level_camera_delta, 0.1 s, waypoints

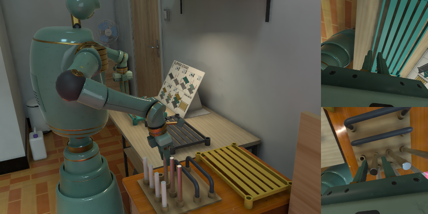R -5 583 989, 18 98 7, 39 0 -92, 38. L -249 559 1777, 1 100 0, 92 -1 38, 14. Base. Camera 714, -2 35 94, 100 5 0

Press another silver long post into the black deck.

R500499500499500501500 L500499500 B500500500
